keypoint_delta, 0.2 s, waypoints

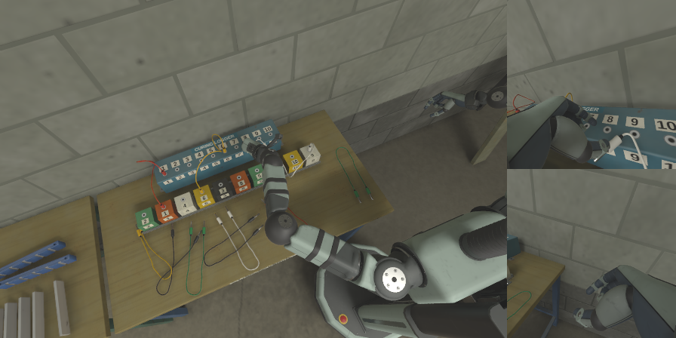R 622 840 665, -56 82 -14, -24 1 97, 15, tips 13 20 104, 12 59 106, 6 36 62, -8 34 55. L -60 940 611, 10 82 56, 91 16 -39, 15, tips 12 -20 104, 13 -59 105, 6 -36 62, -8 -34 55. Base. Camera 1915, -6 89 46, 100 6 0

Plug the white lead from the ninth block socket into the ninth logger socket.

R499499500503502496501502504t500499500i500500500m500500500r500500500 L494511491516486517505491513t500500500i500500500m500500500r500500500 B500500500
